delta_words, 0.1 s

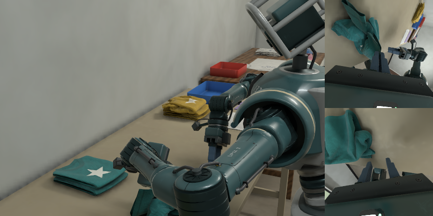R 169 584 1210, -12 88 -46, 41 47 78, 40. L 13 517 1022, 35 62 71, 25 -79 56, 4. Base. Camera 676, 0 30 95, 100 0 0

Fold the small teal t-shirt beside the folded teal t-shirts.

L right 0 tipaway 0 close 3 B500500500
